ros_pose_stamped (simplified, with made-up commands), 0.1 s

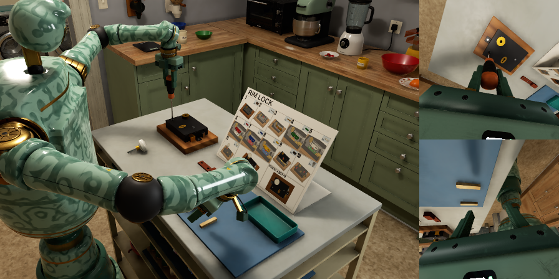R 460 -141 99, -47 34 -82, -58 -82 -1, 70. L 376 477 238, 0 -1 -100, 78 -63 0, 28. Base. Camera 421 -904 797, 7 85 -52, 100 -8 0
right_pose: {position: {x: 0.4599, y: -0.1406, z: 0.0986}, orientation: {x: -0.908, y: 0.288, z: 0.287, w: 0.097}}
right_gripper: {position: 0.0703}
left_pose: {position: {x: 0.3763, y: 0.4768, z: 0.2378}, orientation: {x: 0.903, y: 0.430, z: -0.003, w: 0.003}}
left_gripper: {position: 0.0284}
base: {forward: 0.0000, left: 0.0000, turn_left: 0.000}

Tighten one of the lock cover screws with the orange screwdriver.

right_pose: {position: {x: 0.4602, y: -0.1404, z: 0.0993}, orientation: {x: -0.908, y: 0.288, z: 0.287, w: 0.097}}
left_pose: {position: {x: 0.3759, y: 0.4781, z: 0.2344}, orientation: {x: 0.982, y: 0.190, z: -0.002, w: 0.004}}
left_gripper: {position: 0.0000}
